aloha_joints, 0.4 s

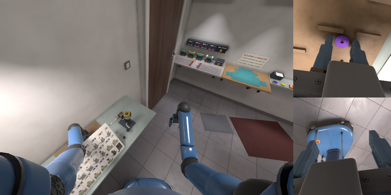R joints 1 14 101 0 -115 -1, 507 -224 233, 0 0 -100, 0 -100 0, 94. L joints 42 31 37 0 -68 -77, 453 548 32, 1 0 -100, -57 -82 0, 34. Torso joints 835. Base. Camera 110 1 962, 69 2 -72, 2 -100 0
[0.731, 0.540, 0.651, 0.006, -1.188, -1.342, 0.36, 0.020, 0.245, 1.761, 0.000, -2.007, -0.020, 1.00, 0.835, 0.000, 0.000, 0.000]

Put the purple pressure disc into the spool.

[0.731, 0.581, 0.535, 0.007, -1.112, -1.342, 0.36, 0.021, 0.245, 1.761, 0.000, -2.007, -0.021, 1.00, 0.835, 0.000, 0.000, 0.000]
